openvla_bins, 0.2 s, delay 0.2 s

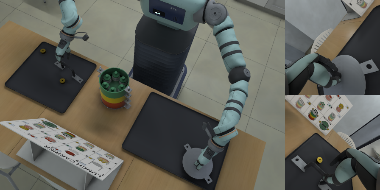R -373 -168 1239, -8 49 87, -61 67 -43, 15, tips 13 20 104, 13 59 106, 6 36 62. L 241 286 1098, -8 49 87, 55 -71 44, 13, tips 13 -26 104, 20 -51 105, 6 -52 106. Base. Camera 1125, 8 -49 -87

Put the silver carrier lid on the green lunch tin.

128 128 128 128 128 128 48 128 128 128 128 128 128 128 128 128 129 128 128 128 128 128 1 128 128 128 128 128 128 128 128 128 128 128 128
